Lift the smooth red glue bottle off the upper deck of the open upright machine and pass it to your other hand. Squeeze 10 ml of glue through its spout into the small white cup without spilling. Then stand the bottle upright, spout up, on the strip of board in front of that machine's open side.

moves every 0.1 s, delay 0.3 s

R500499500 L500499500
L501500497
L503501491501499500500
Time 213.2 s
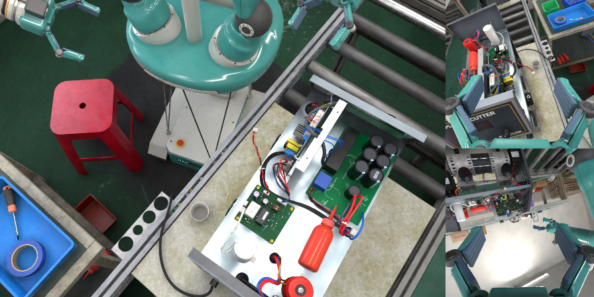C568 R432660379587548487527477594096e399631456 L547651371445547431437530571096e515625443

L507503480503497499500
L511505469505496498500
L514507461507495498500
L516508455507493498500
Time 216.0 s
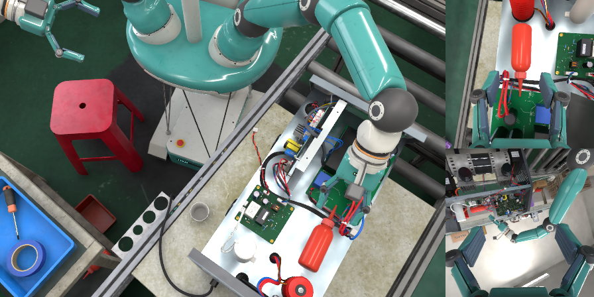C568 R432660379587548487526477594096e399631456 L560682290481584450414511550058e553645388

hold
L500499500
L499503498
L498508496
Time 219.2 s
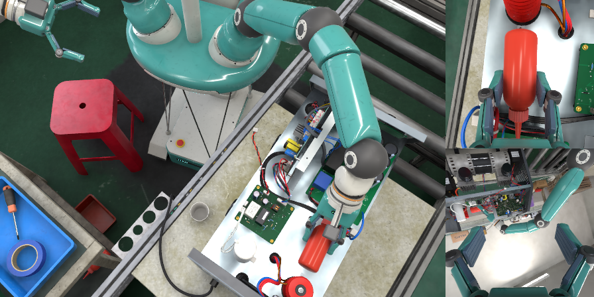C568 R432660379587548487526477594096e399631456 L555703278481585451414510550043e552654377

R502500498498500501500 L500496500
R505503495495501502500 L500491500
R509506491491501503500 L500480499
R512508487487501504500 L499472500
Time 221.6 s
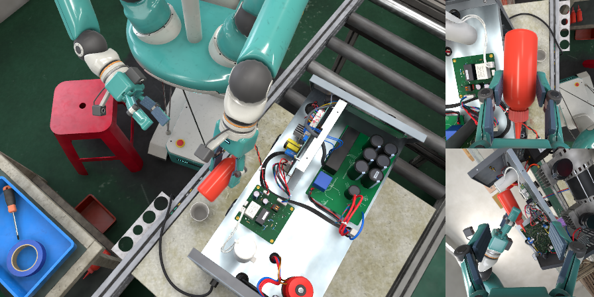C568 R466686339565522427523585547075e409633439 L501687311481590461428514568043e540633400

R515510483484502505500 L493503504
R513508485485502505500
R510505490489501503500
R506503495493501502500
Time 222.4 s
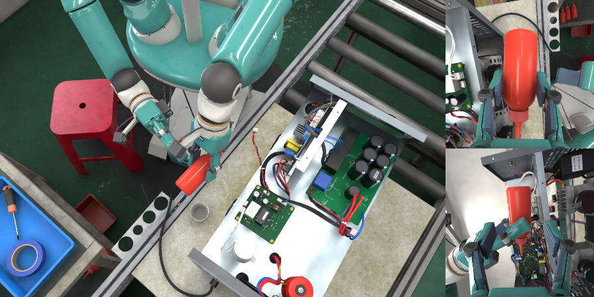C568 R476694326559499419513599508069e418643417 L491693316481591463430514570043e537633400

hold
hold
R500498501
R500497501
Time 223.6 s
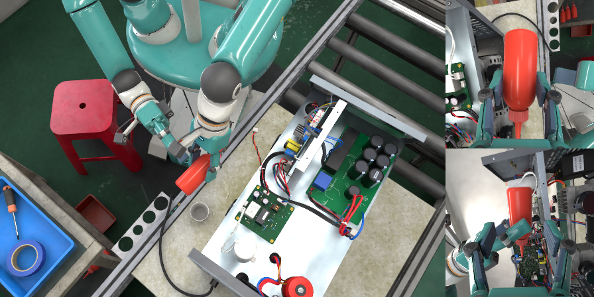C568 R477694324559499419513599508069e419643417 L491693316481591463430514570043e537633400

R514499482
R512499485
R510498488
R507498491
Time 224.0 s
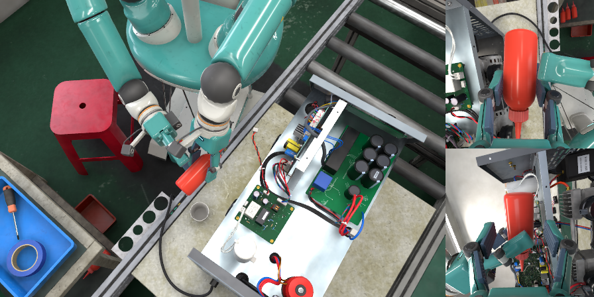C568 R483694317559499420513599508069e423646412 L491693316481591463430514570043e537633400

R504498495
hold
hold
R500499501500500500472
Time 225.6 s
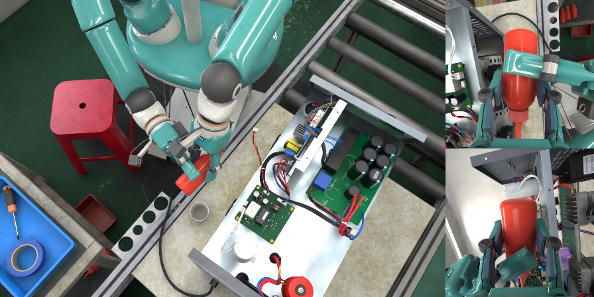C568 R487694311559499420513599508042e427650408 L491693316481591463430514570043e537633400

hold
hold
hold
L500499501500500500527
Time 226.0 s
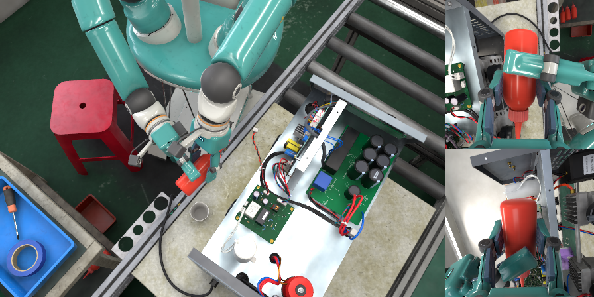C568 R487694311559499420513599508042e427650408 L491693316481591463430514570043e537633400

hold
hold
hold
hold
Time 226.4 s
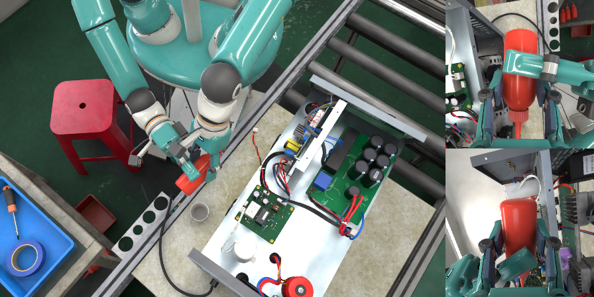C568 R487694311559499420513599508042e427650408 L491693316481591463430514570043e537633400

hold
hold
hold
R500500501 L501497501
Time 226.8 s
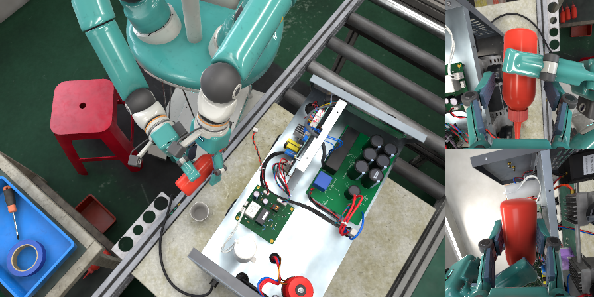C568 R487694311559499419513599508042e427650408 L491693316481591463430514570070e537633400

R500502500 L502495502
R499506498 L502491504
R497511495 L503486506
R494516493499500500500 L504485508499501501500
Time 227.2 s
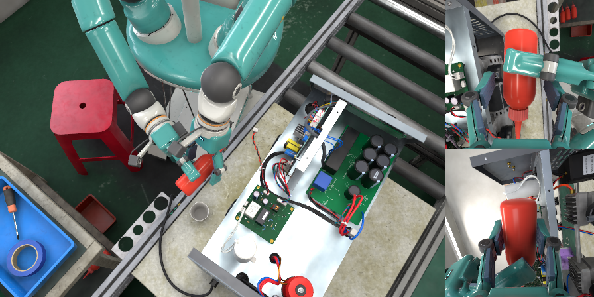C568 R487695311559499420513599509042e427650408 L491693316481591463430514570070e537633400

R492522491499500501500 L505489510498501501500
R488528488499501502500 L507495511496502500500
R483533485498501502500 L507501512494503501500
R480537484497501502500 L508505513493503501500
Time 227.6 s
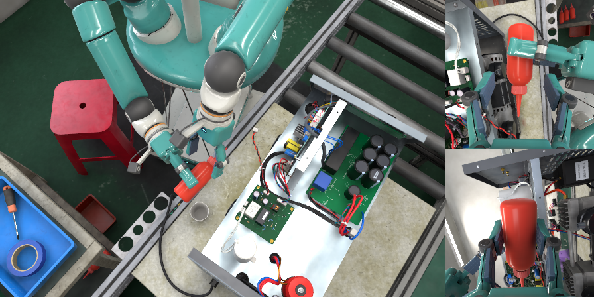C568 R485701308559499420512599508042e426653405 L492688319480590462431514571070e538632403

R479538484497502502500 L508505513493502501500
R479538484498502503500 L507505514493503501500
R480538483498502503500 L508506515493503501500
R480538482498502502500 L509507515492503502500
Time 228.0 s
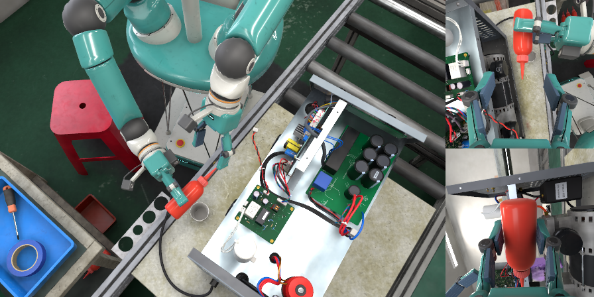C568 R477717301558498419510599505042e423665396 L496689324477586455433520572070e544630411

R480538482498502502500 L509507515491503502500
R480536483498502503500 L508507515492503501500
R480535484498502503500 L508506515492503501500
R484529486 L507505513493503501500
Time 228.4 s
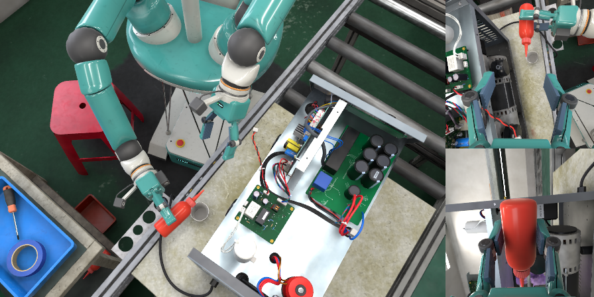C568 R468735293556498417506600501042e420682389 L499693330473580446436527572070e549629421

R490520491499501501500 L504503509496502501500
R494509495 L502501505498501500500
L501500503
R499499500
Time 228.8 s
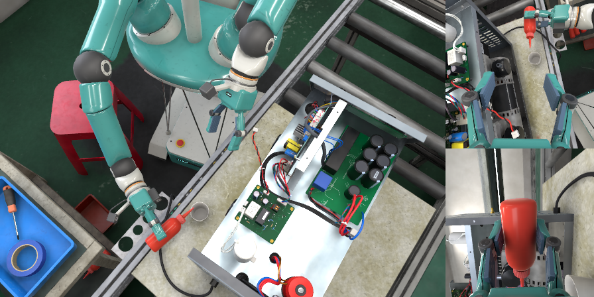C568 R460750286554497416503600498042e418700386 L502696336469573438439535571070e553630430

hold
hold
R501498501499500502500
R503497503497500504500
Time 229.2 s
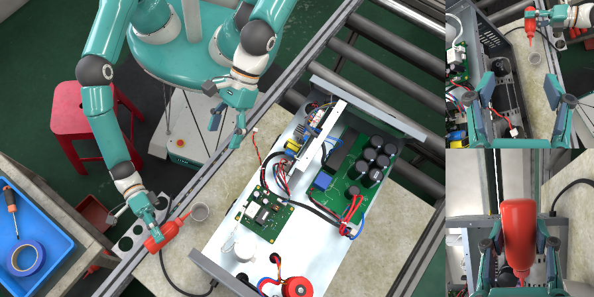C568 R459752285554497416502600498042e417704385 L502696337469572438439536571070e554630432

R505496505494500507500
R506495506491500510500
R508495507489500512500
R509494508489500513500
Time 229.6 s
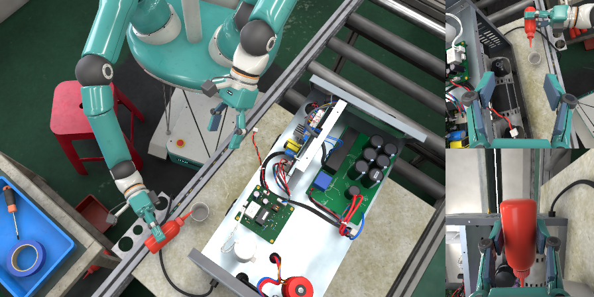C568 R460751286554497416498600495042e418703385 L502696337469572438439535571070e554630432

R509493508489500513500
R509494508488500513500
R508495508488500513500
R507496507489500513500
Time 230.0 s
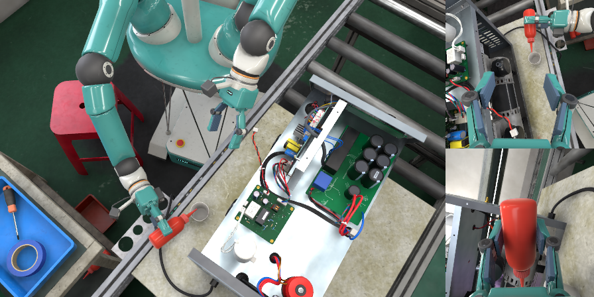C568 R463749289555494417479595479042e418701385 L502696336469572438439535571070e554630432

R506499506489500512500
R505502504490500510500
R502503502493500507500
R500503501496500504500
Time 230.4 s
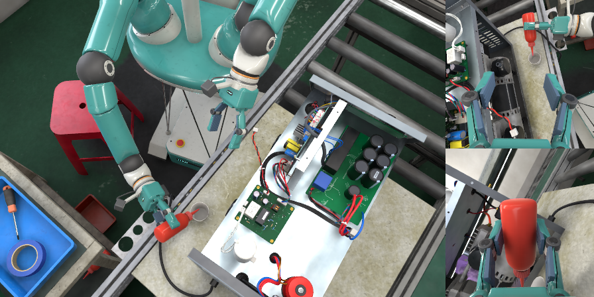C568 R467748292556490418461584463042e419700385 L502696337469572438439535571070e554630432

R500502501499500502500
hold
hold
hold
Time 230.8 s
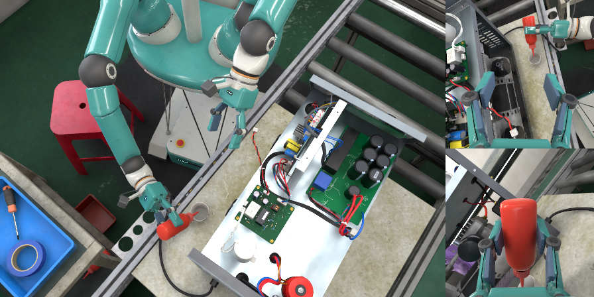C568 R467750293557488419453576455042e420703385 L502696337469572438439535571070e554630432

R500498500500500500490
R500498500500500500490
R500498501500500500490
hold
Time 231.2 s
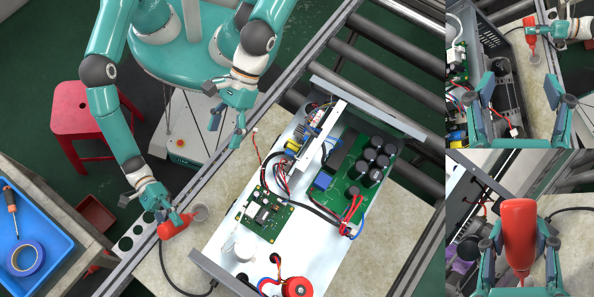C568 R467750293557489419453576456042e420703385 L502696337469572438439535571070e554630432

hold
hold
hold
hold
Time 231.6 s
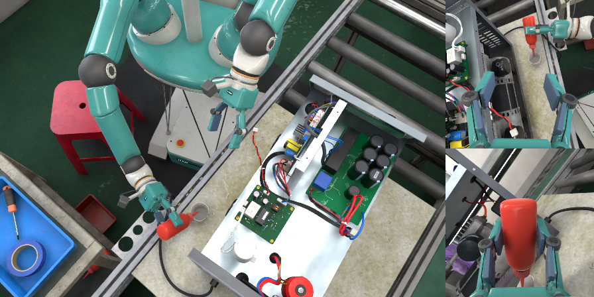C568 R467750293557489419452576456042e420702385 L502696337469572438439535571070e554630432

hold
hold
hold
hold
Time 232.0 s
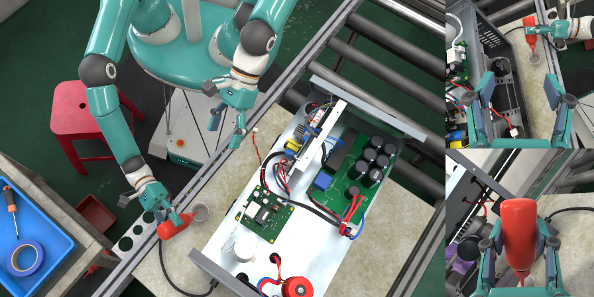C568 R467750293557489419452576456042e420702385 L502696337469572438439535571070e554630432

hold
hold
hold
hold
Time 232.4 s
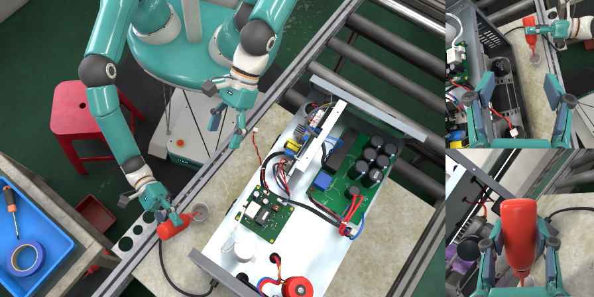C568 R467750293557489419452576456042e420702385 L502696337469572438439535571070e554630432

hold
hold
hold
hold
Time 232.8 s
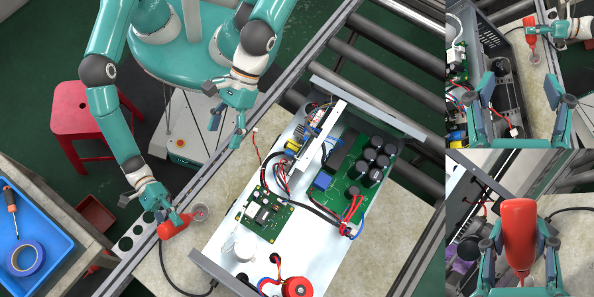C568 R467750293557489419452576456042e420702385 L502696337469572438439535571070e554630432

hold
hold
hold
hold
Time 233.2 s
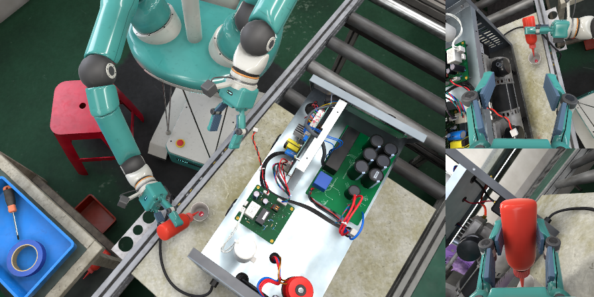C568 R467750293557489419452576456042e420702385 L502696337469572438439535571070e554630432

hold
hold
hold
hold
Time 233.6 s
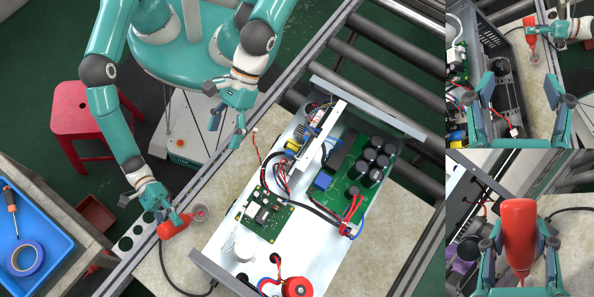C568 R467750293557489419452576456042e420702385 L502696337469572438439535571070e554630432

hold
hold
hold
hold
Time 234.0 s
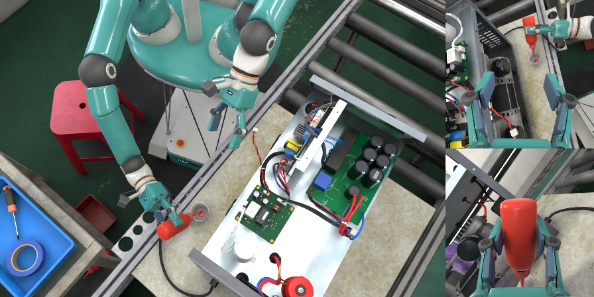C568 R467750293557489419452576456042e420702385 L502696337469572438439535571070e554630432

hold
hold
hold
hold
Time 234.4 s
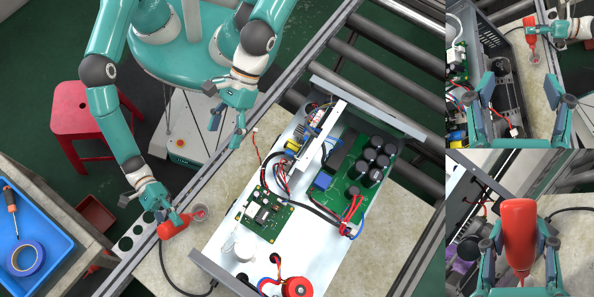C568 R467750293557489419452576456042e420702385 L502696337469572438439535571070e554630432

hold
hold
hold
hold
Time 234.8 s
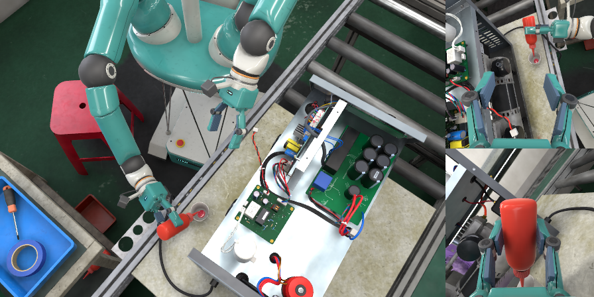C568 R467750293557489419452576456042e420702385 L502696337469572438439535571070e554630432

hold
hold
hold
hold
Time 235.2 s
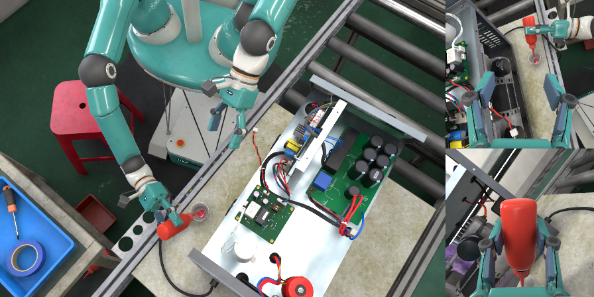C568 R467750293557489419452576456042e420702385 L502696337469572438439535571070e554630432

hold
hold
hold
hold
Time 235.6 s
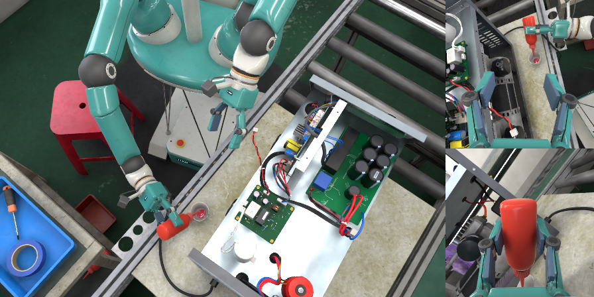C568 R467750293557489419452576456042e420702385 L502696337469572438439535571070e554630432

hold
hold
hold
hold
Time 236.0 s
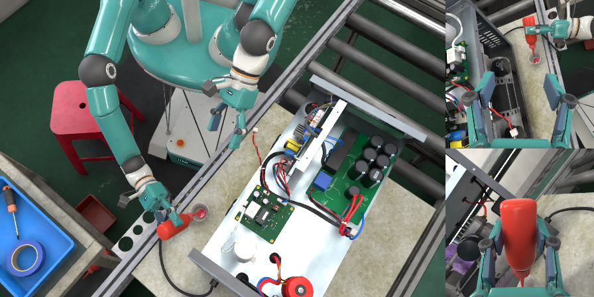C568 R467750293557489419452576456042e420702385 L502696337469572438439535571070e554630432

hold
hold
hold
hold
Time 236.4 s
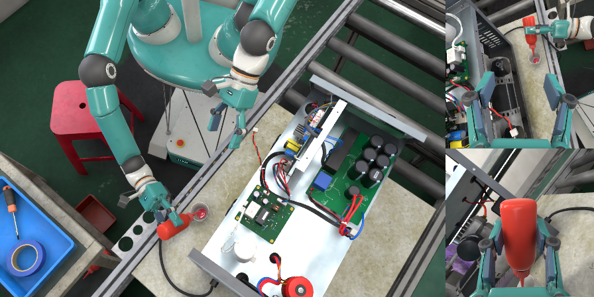C568 R467750293557489419452576456042e420702385 L502696337469572438439535571070e554630432

hold
hold
hold
hold
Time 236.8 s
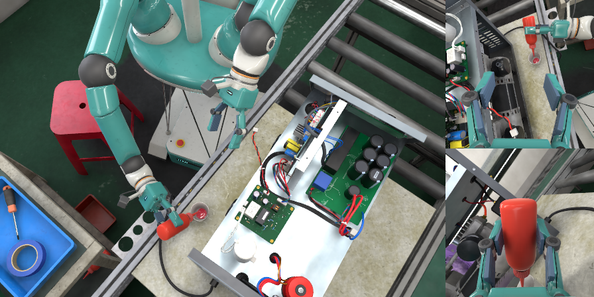C568 R467750293557489419452576456042e420702385 L502696337469572438439535571070e554630432

hold
hold
hold
hold
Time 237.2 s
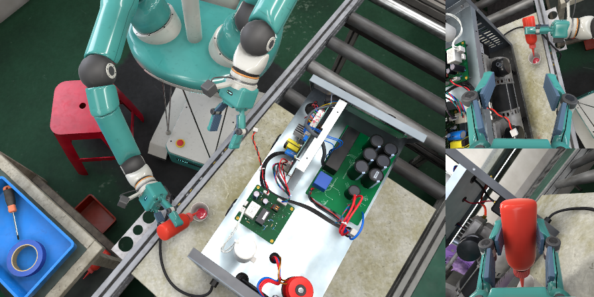C568 R467750293557489419452576456042e420702385 L502696337469572438439535571070e554630432

hold
hold
hold
hold
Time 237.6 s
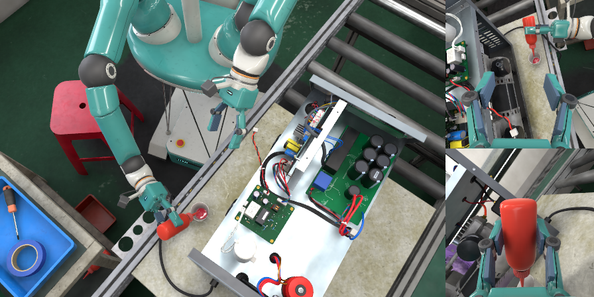C568 R467750293557489419452576456042e420702385 L502696337469572438439535571070e554630432

hold
hold
hold
hold
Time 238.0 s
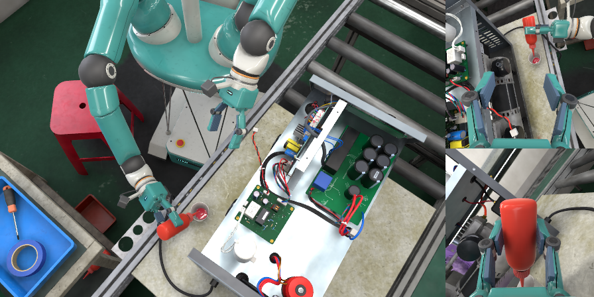C568 R467750293557489419452576456042e420702385 L502696337469572438439535571070e554630432

hold
hold
hold
hold
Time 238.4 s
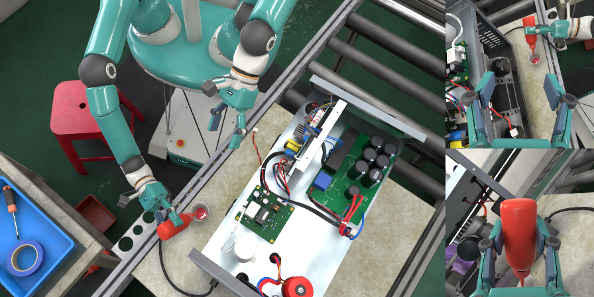C568 R467750293557489419452576456042e420702385 L502696337469572438439535571070e554630432

hold
hold
hold
hold
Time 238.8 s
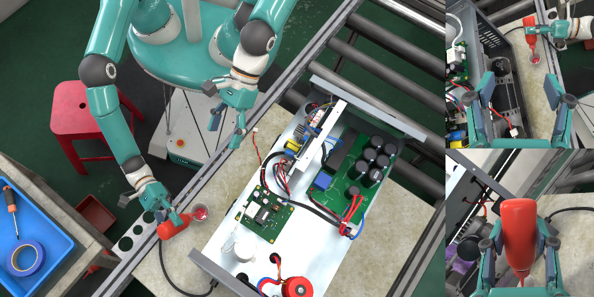C568 R467750293557489419452576456042e420702385 L502696337469572438439535571070e554630432

hold
hold
hold
hold
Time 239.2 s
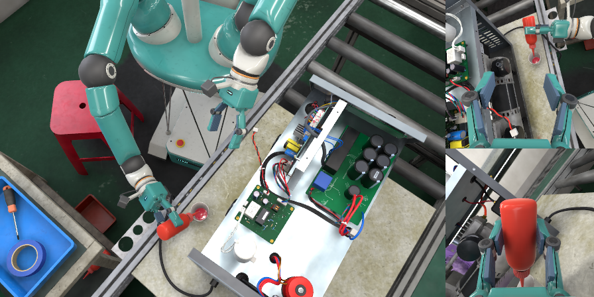C568 R467750293557489419452576456042e420702385 L502696337469572438439535571070e554630432

hold
hold
hold
hold
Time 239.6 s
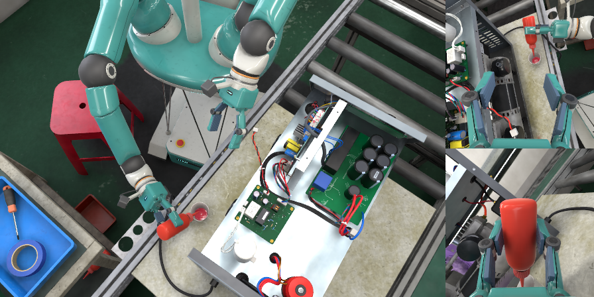C568 R467750293557489419452576456042e420702385 L502696337469572438439535571070e554630432

hold
hold
hold
hold
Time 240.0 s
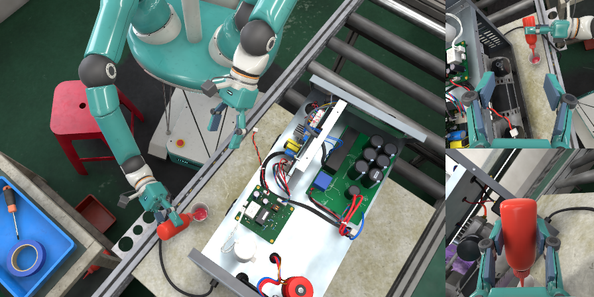C568 R467750293557489419452576456042e420702385 L502696337469572438439535571070e554630432

hold
hold
hold
hold
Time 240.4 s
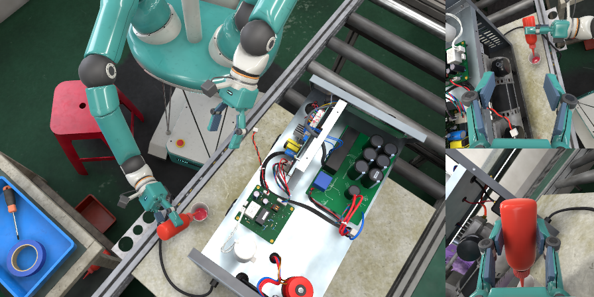C568 R467750293557489419452576456042e420702385 L502696337469572438439535571070e554630432

hold
hold
hold
hold
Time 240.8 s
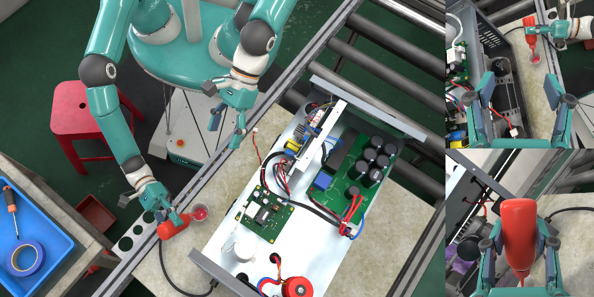C568 R467750293557489419452576456042e420702385 L502696337469572438439535571070e554630432

hold
hold
hold
hold
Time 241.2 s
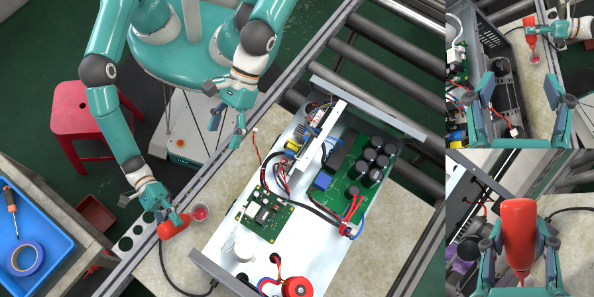C568 R467750293557489419452576456042e420702385 L502696337469572438439535571070e554630432

hold
hold
hold
hold
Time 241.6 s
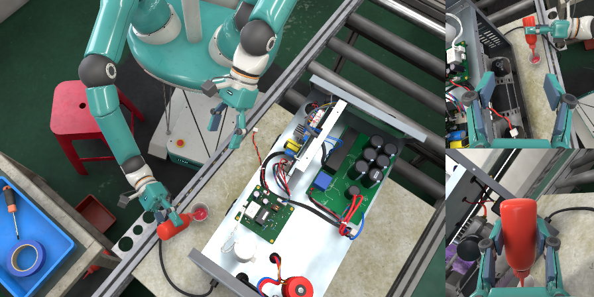C568 R467750293557489419452576456042e420702385 L502696337469572438439535571070e554630432

hold
hold
hold
hold
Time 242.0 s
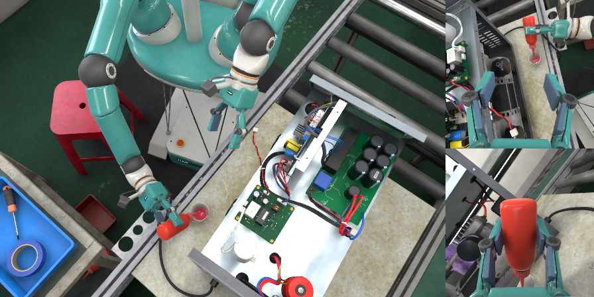C568 R467750293557489419452576456042e420702385 L502696337469572438439535571070e554630432

hold
hold
hold
hold
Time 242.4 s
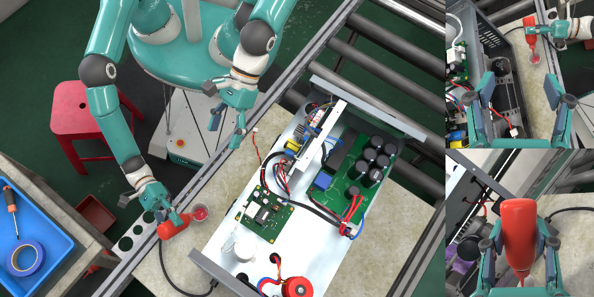C568 R467750293557489419452576456042e420702385 L502696337469572438439535571070e554630432

hold
hold
hold
hold
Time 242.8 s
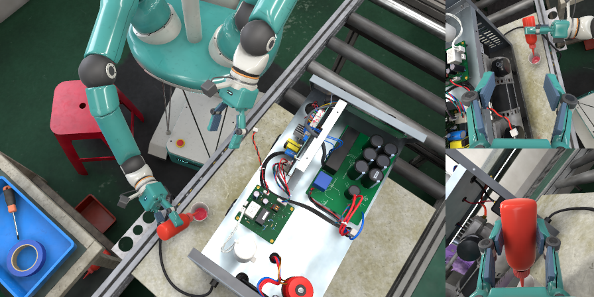C568 R467750293557489419452576456042e420702385 L502696337469572438439535571070e554630432

hold
hold
hold
R500498500500500500508
